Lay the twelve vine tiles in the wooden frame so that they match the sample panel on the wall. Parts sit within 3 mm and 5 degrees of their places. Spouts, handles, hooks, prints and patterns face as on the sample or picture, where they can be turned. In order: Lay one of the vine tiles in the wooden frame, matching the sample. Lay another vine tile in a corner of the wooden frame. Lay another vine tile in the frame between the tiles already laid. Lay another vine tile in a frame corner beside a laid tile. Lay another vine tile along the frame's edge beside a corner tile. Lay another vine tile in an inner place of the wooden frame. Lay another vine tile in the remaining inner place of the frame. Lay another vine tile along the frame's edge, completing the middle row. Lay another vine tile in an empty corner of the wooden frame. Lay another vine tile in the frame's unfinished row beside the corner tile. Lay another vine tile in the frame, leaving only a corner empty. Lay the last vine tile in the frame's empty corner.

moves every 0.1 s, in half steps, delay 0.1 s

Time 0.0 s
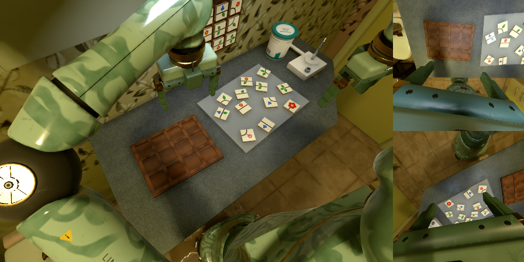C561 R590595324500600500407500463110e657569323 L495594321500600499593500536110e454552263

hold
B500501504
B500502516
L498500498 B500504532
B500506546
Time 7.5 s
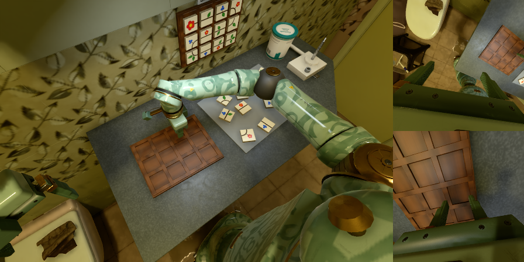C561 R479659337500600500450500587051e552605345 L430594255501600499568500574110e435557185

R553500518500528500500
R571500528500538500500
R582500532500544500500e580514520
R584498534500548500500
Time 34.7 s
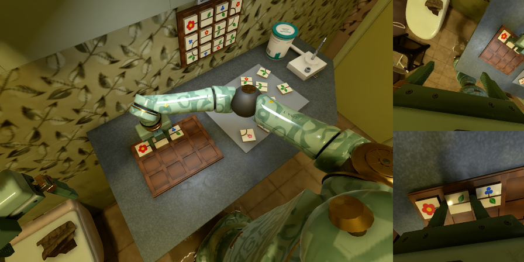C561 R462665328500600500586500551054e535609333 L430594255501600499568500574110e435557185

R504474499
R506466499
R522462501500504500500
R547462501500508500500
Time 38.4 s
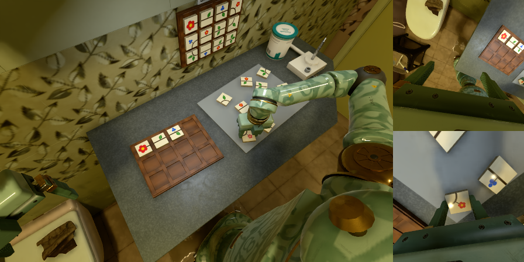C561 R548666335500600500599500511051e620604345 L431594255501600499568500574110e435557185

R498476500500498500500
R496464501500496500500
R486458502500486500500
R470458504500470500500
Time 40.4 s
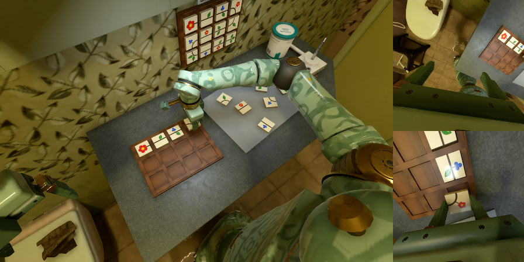C561 R492659345500600500453500588051e565601351 L430594255501600499568500574110e435557185

hold
hold
R500504500
R498508500500502500500
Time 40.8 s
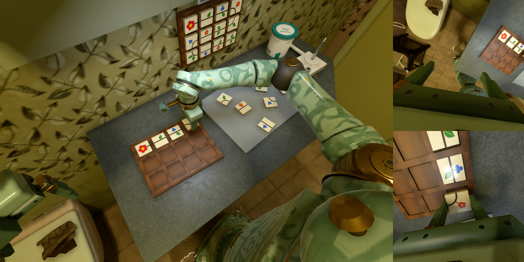C561 R491660345499600500449500586051e565601350 L431594255501600499568500574110e435557185

R498512500
R500514500
R500514500
R500512500
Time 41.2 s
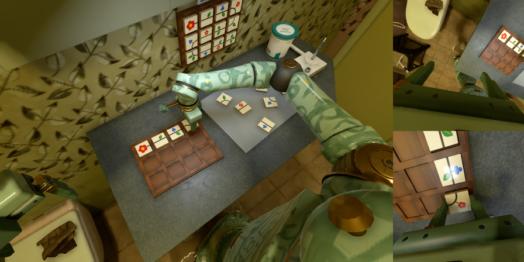C561 R491662345500600500450500586051e564602350 L430594255501600499568500574110e435557185

R500508500
R502506498
hold
hold
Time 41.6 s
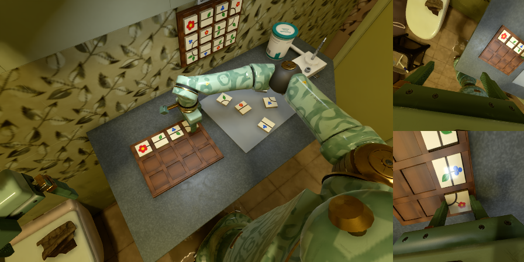C561 R491665345500600500450500586051e564604350 L430594255501600499568500574110e435557185

R500500500
hold
R500500500500500500503
hold
R502498500
R502490498
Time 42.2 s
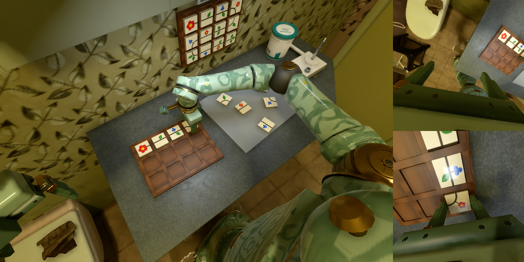C561 R491665345499600500450500587054e564604350 L431594255501600499568500574110e435557185

R502480500
R504470501
R510464502500502500500
R534462511500506500500
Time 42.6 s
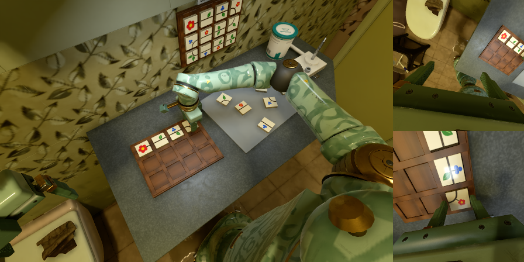C561 R491661345499600500450500587054e564602350 L431594255501600499568500574110e435557185

R560464519500508500512
R587474528500512500500
R606486533500514500500
R614494536498516498500
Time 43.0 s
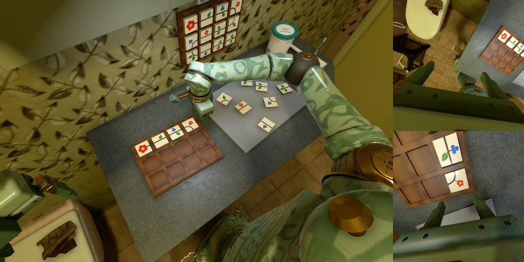C561 R503654350499600500455499589066e577598353 L430594255501600500568500574110e435557185

R619498539498518498500
R621500539500518498500
R621500539500516498500
R623504538500516498500
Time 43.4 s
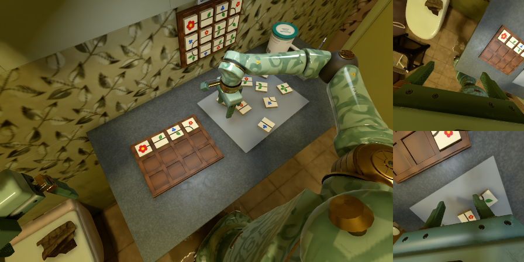C561 R528653358499600500467500594066e602596352 L431594255501600499568500574110e435557185

R623508538500518498500
R621514539500518498500
R617516537500516500500
R606518535500514500500
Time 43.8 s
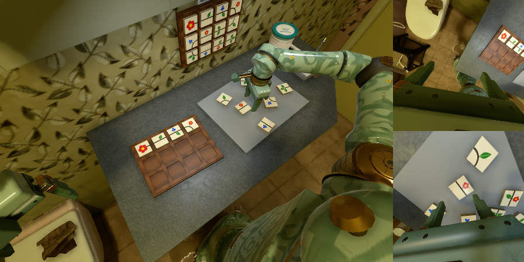C561 R555655367499600500480500598066e624595343 L431594255501600500568500574110e435557185

R595518530500514498500
R570514522500510498500
R544510514502506498500
R521504505
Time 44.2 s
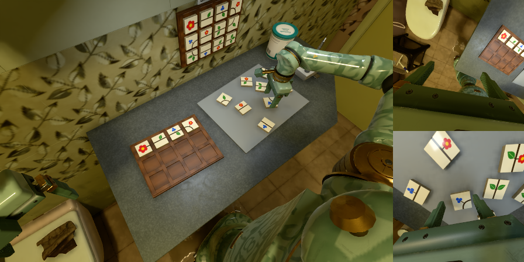C561 R575659374499600500489500599066e636594335 L431594255501600500568500574110e435557185

R506500501500502500500
hold
hold
hold
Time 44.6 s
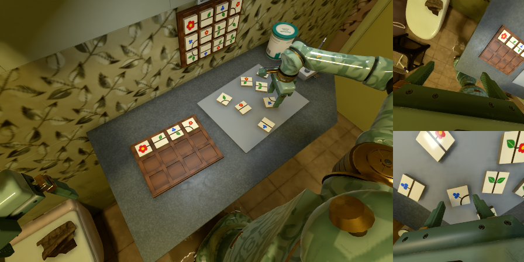C561 R578660375499600500491500600066e638594333 L431594255501600499568500574110e435557185

hold
hold
R498498498
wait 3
R500506500
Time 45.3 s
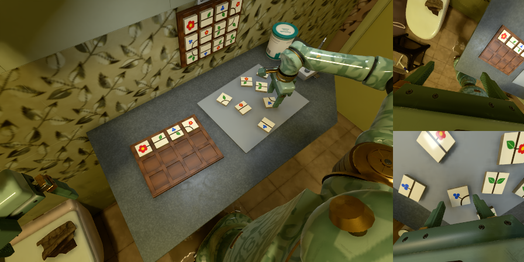C561 R577660374500600500491500600066e638594334 L431594255501600499568500574110e435557185

R498512502500498500500
R498516502
R498518502
R500518500
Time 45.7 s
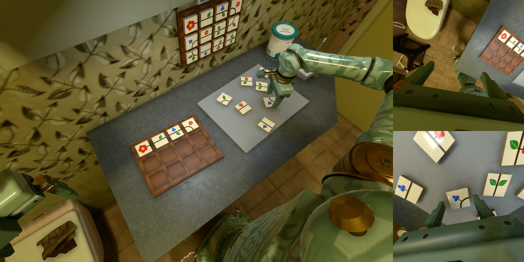C561 R577663375500600500490500600066e637594334 L431594255501600499568500574110e435557185

R500516500
R500512500
R500508500500500500483
hold
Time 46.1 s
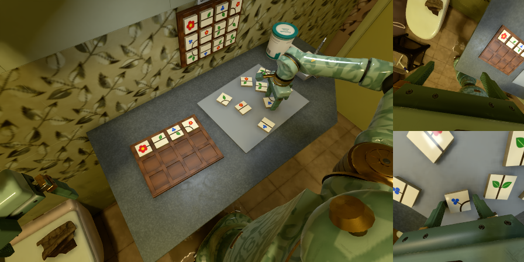C561 R577666375500600500490500600066e636595335 L431594255501600499568500574110e435557185

hold
R502498498500500500497
hold
R500490500
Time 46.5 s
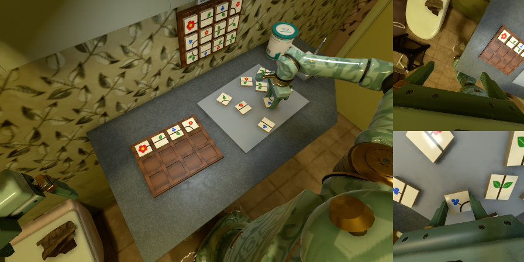C561 R577666375500600500490500600051e636595335 L431594255501600499568500574110e435557185

R500480500
R498470498
R493462495500502500500
R480458489500506500500
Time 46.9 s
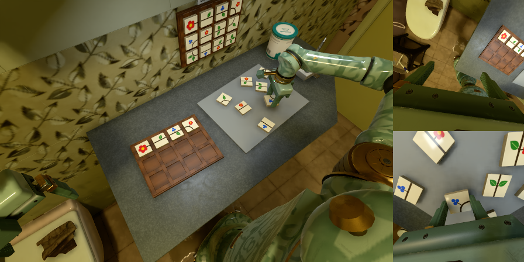C561 R577661375500600500490500600051e637594334 L431594255501600499568500574110e435557185

R465460479500510500500
R447470469500514500500
R432482462500518500500
R418492454500522500500
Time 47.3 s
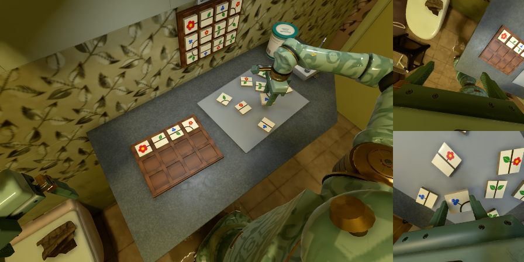C561 R567654370500600500499500600051e634594336 L431594255501600499568500574110e435557185

R409496449500524500500
R403500444500526502500
R398500440500526502500e421504540
R396498439500528502500e409506538
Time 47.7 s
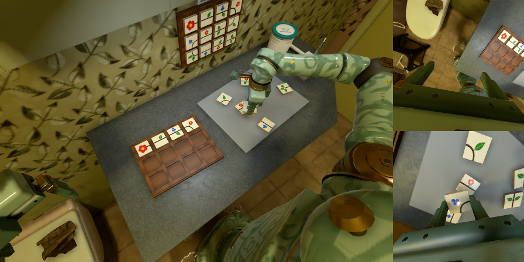C561 R547653358500600500518500598051e622597345 L431594255501600499568500574110e435557185

R396498441500528500500e402512533
R396500441500528500500
R396500441500528502500
R396500441500528502500
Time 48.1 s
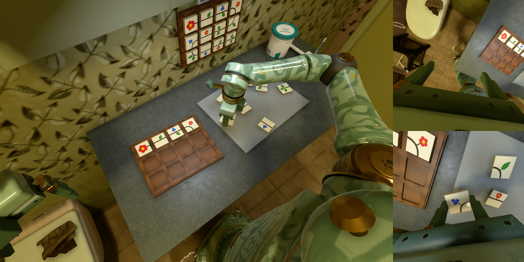C561 R524653345501600501538499592051e600599352 L431594255501600499568500574110e435557185

R398498440500528502500
R396498441500528502500
R398500440500528502500
R398500440500528502500
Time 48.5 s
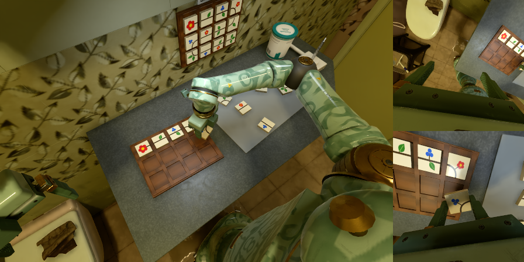C561 R504653333500600500555499583051e574602352 L431594255501600499568500574110e435557185

R396500441500528502500
R396502443500528502500
R401506444500526502500
R407512447500524502500
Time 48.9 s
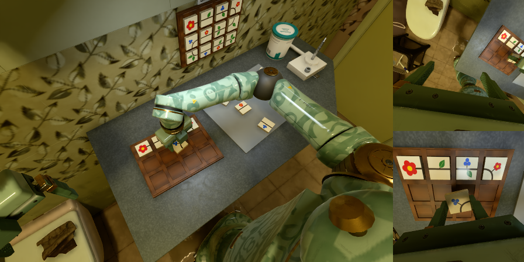C561 R479654318501600500573499568051e550604344 L430594255501600499568500574110e435557185

R414516452500522502500
R427518460500520502500
R441518468501516504500
R461514480503512504500
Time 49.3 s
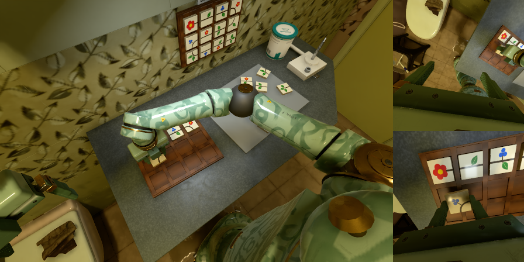C561 R461658307501600500583499555051e532606331 L430594255501600499568500574110e435557185

R476508489
R490504498500502502500
hold
hold
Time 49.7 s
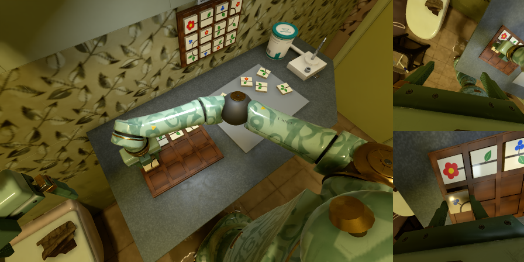C561 R456659305500600501586500551051e526607325 L430594255501600499568500574110e435557185

hold
hold
hold
R500504500
R500510502
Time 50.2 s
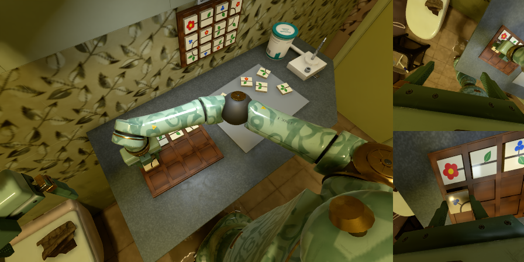C561 R456660305500600501586500551051e527607325 L430594255501600499568500574110e435557185

R502514502
R502514500
R500514500
R500512500
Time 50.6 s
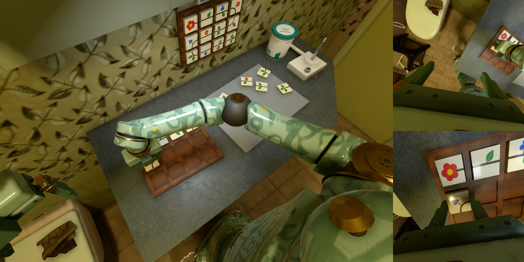C561 R456663305500600500586500551051e527609325 L430594255501600499568500574110e435557185

R502510500
R502506500
R502502500
hold
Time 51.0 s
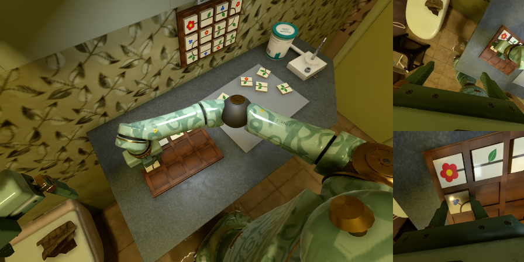C561 R456665305500600500586500551051e527610325 L431594255501600499568500574110e435557185

hold
R500500500500502500503
hold
R500496498
R500486498
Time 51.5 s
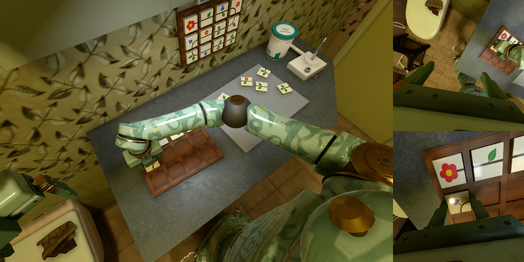C561 R456665305500600500586500551054e527610324 L430594255501600499568500574110e435557185

R502476500
R507466503
R518462511
R533460521500498500500
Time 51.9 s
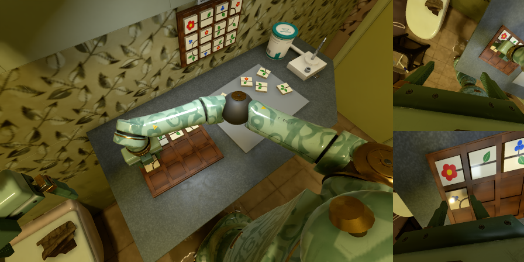C561 R457659306499600501586500551054e527607326 L430594255501600500568500574110e435557185

R554468534500498498512e546492548
R572480548500498498500
R587492558
R596496563498496500500
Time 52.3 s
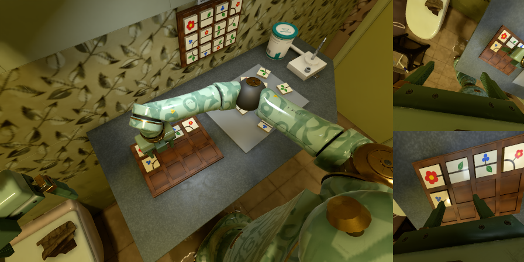C561 R470654315500600501585500552066e537605336 L430594255501600500568500574110e435557185

R601500566
R603500568500498498500
R603500568500496498500
R605500567
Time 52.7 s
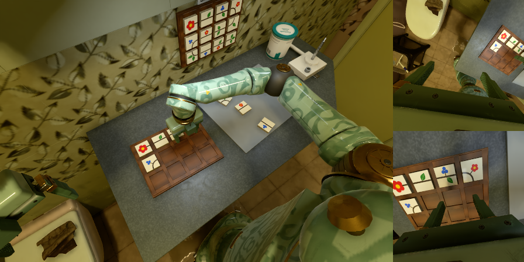C561 R491653329499600500584501554066e559605348 L431594255501600500568500574110e435557185

R605500567500498498500
R605500569500498498500
R603502570500496498500
R603506570
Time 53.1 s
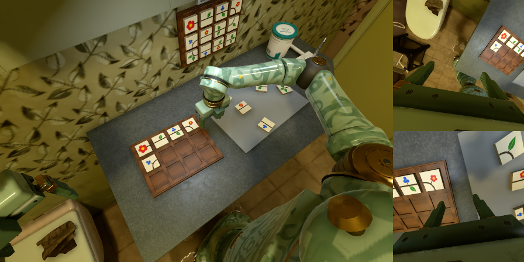C561 R511653343499600500583501555066e584603353 L431594255501600500568500574110e435557185

R601510566500498498500
R596514563500496498500
R590518559
R581518553
